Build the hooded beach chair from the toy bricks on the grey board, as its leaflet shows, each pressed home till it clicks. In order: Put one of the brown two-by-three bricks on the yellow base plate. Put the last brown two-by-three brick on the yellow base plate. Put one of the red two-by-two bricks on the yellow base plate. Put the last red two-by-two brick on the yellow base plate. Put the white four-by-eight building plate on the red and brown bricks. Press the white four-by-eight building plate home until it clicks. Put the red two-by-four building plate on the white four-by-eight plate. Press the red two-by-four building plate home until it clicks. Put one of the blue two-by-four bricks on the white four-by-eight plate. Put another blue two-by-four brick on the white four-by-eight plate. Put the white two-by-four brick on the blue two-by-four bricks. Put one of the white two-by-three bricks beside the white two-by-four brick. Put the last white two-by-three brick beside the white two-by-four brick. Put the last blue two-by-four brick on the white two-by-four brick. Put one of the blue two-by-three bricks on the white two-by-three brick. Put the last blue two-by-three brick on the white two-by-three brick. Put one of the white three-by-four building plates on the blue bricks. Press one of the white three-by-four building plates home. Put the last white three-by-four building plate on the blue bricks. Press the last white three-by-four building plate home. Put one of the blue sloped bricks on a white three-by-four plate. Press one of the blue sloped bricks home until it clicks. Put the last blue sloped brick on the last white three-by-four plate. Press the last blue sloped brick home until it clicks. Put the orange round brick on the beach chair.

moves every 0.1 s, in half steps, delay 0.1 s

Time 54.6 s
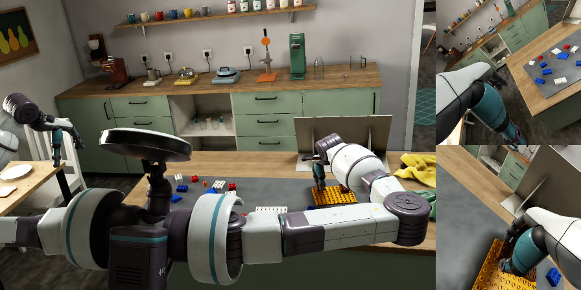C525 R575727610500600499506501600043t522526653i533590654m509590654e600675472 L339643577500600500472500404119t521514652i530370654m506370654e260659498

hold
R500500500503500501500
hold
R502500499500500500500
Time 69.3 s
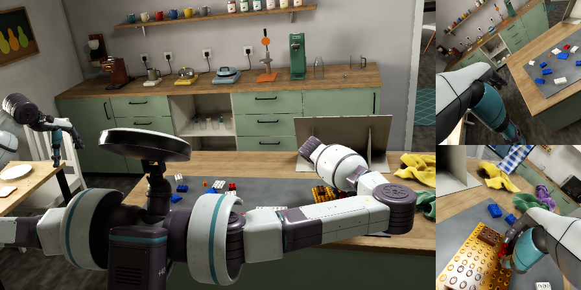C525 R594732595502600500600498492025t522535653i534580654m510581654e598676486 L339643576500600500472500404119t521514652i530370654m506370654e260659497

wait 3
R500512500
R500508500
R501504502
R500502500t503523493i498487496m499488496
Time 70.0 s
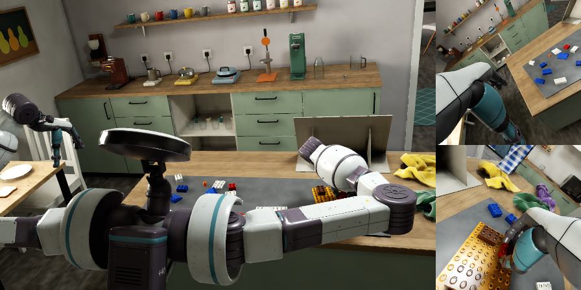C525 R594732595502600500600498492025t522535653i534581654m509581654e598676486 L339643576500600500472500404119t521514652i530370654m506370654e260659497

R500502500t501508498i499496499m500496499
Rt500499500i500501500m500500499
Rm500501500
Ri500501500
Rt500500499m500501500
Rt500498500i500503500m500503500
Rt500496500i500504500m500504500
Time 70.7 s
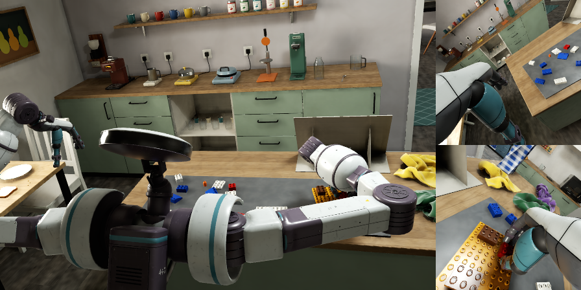C525 R594732595502600499600498493030t522533653i534583655m509583654e598676486 L339643576500600500472500404119t521514652i530370654m506370654e260659498

hold
Rm500501500
R500498500
R500492500
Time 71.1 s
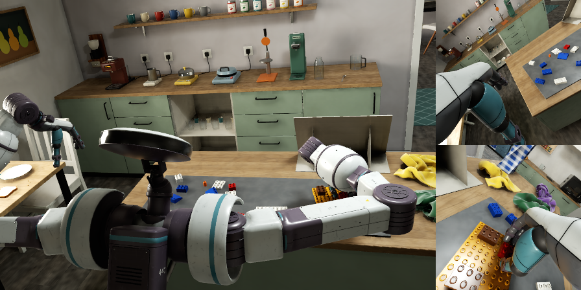C525 R594732595502600499600498493037t521529653i534587655m510587654e598676486 L339643576500600500472500404119t521514652i530370654m506370654e260659498

R500484500
R500476500
R496470502
R483460507
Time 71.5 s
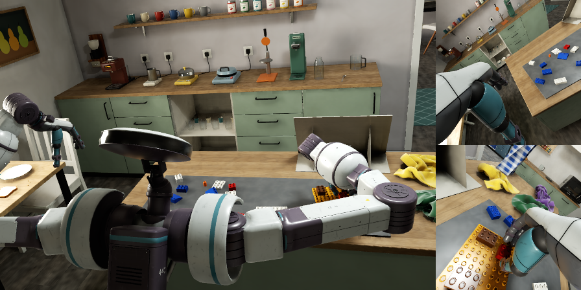C525 R594727595502600499600498493037t521529653i534587655m510587654e598675486 L339643576500600500472500404119t521514652i530370654m506370654e260659498

R467456514t500498501i500502500m500502500
R440462522500498500500t500497501e492486538
R415472530i500502500e487476557
R399482539498498501500t500499500e479454576
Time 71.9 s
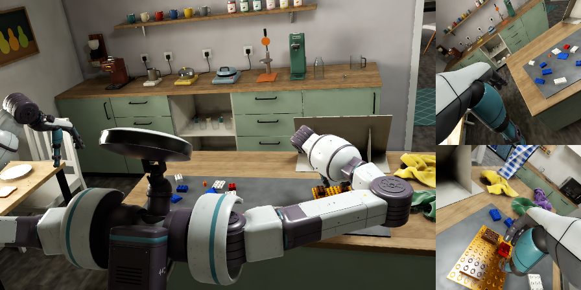C525 R582719599502600500600498493042t521527654i534589655m510589654e597671495 L340643576500600500472500404119t521514652i530370654m506370654e260659498

R390488543e474436580
R386490544501498502500e467420583
R385496541e458412582 Le500500500
R387494540499498503500e448402584
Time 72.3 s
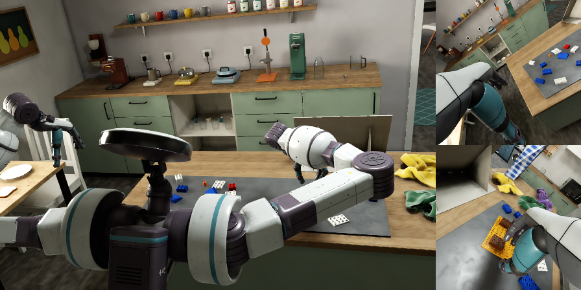C525 R557717608502600500600498495042t521526653i534589655m510589654e589655513 L339643577500600499472499404119t521514652i530370654m506370654e260659498

R387492542499496503500e434398587
R387494542e428408583
R387492542501498502500e426434582
R387494542501498502500e422446579
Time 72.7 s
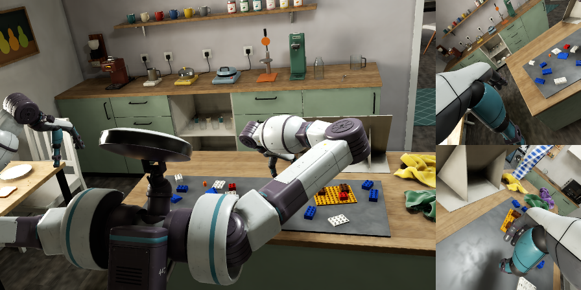C525 R536716616502600500600498496042t521526653i534589655m510589654e578639527 L339643576500600500472499404119t521514652i530370654m506370654e260659498

R387496542499496503500e421464577
R387494542e424482574
R387496540e425490570
R387496542501498502500e408468566
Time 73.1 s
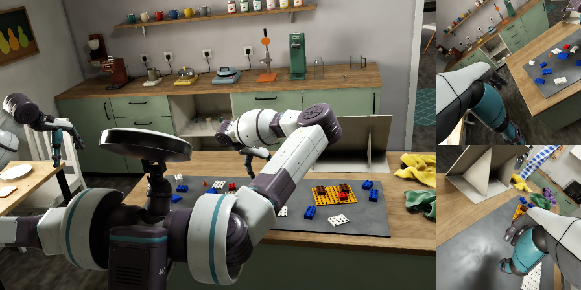C525 R508715626501600500600499498042t521526653i534589655m510589654e557630548 L339643577500600500472499404119t521514652i530370654m506370654e260659498

R389498541501496502500e406470560
R397500538e415492556
R410510533
R431522526501498502500
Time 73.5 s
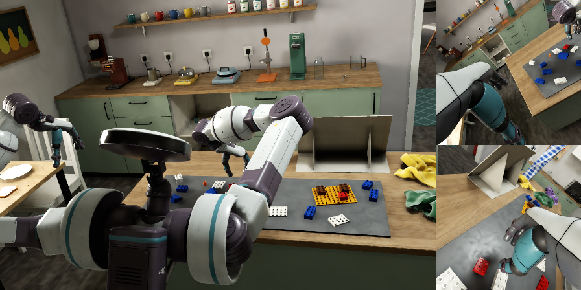C525 R486716634501600500600499499042t521526653i534589655m510589654e537627560 L339643576500600500472500404119t521514652i530370654m506370654e260659498

R451532518
R474532511
R488528503
R498514501
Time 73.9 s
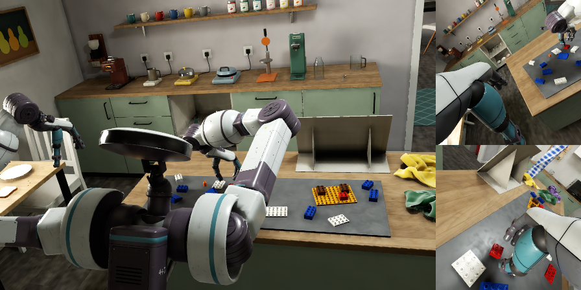C525 R478722637500600500600500500042t521526653i534589655m510589654e532632565 L339643577500600500472500404119t521514652i530370654m506370654e260659498

hold
R502500499
hold
R503502501
R512516508500502500500
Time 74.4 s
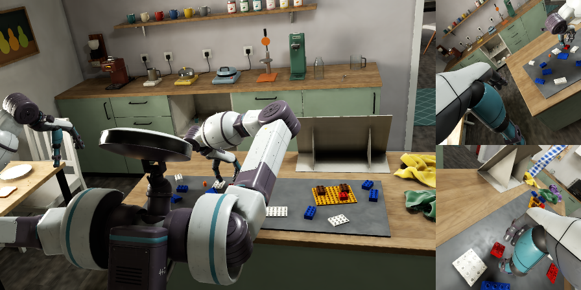C525 R478723637500600500600500500042t521526653i534589655m510589654e532632565 L339643576500600500472500404119t521514652i530370654m506370654e260659498

R523528514
R520532511500502500500
R510528504
R503524501
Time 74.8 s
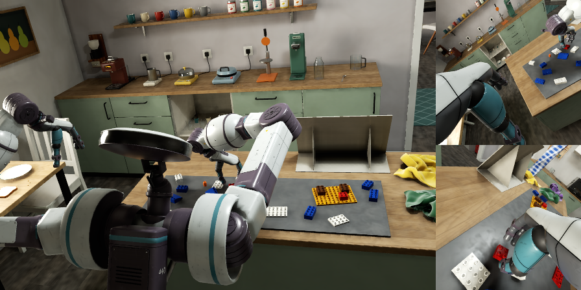C525 R482728639500600500600500499042t521526653i534589655m510589654e533636566 L340643577500600500472500404119t521514652i530370654m506370654e260659498

R500522500
R500518500
R500512500t500503500i500498500m500498500
R500506500t500506500i500494500m500495500
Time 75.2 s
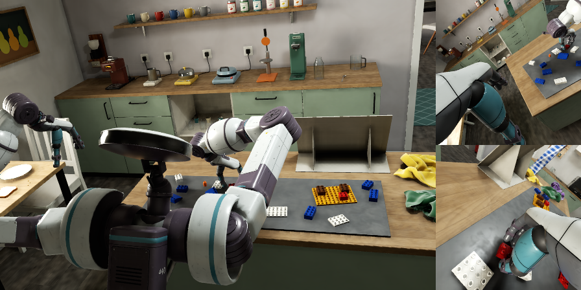C525 R482732639500600500600500499042t521526653i534589655m510589654e533638567 L339643576500600500472500404119t521514652i530370654m506370654e260659498

Rt500509500i500491500m500492500
Rt500510500i500494500m500490500
Rt500504500i500494500m500495500
Rt500502499i499497499m499499499
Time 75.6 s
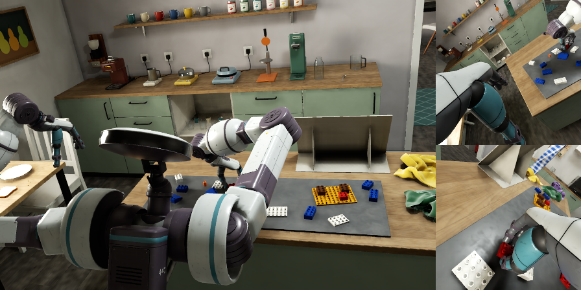C525 R482733639500600500600500499028t521533654i534582655m510582655e533639567 L339643576500600500472500404119t521514652i530370654m506370654e260659498

Rt501508497i499495498m499497498
Rt502515496i499494498m499495498
R500498500m500495498
R500486500t501514497i499493499m500494498
